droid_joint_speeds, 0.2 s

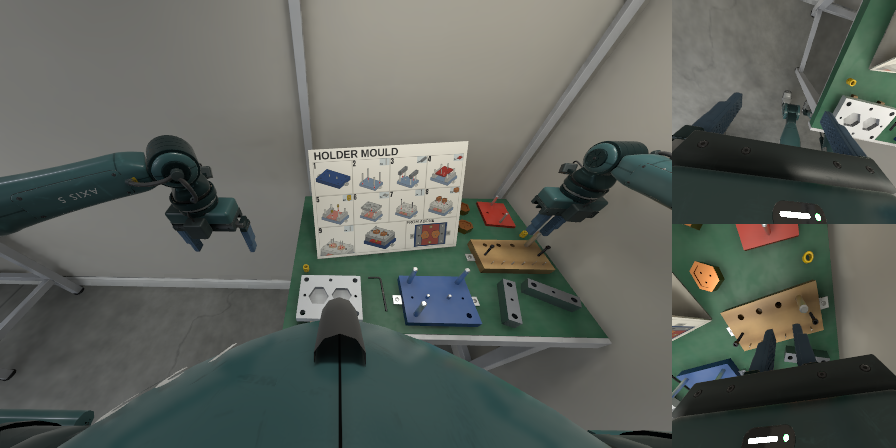R joints 74 65 -81 65 86 -82 5, 492 -519 116, 0 1 -100, -9 -100 -1, 25. L joints 80 60 -85 117 -96 89 -123, 400 248 160, 0 0 -100, 0 -100 0, 110. Torso joints 428. Base. Camera 108 1 555, 67 1 -74, 1 -100 0

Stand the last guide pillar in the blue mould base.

[0.04, -0.38, 0.06, -1.02, 0.00, -0.04, -0.97, 0.77, 0.00, 0.00, 0.00, 0.00, 0.00, 0.00, 0.00, 0.00, 0.000, 0.000, 0.000, 0.00]
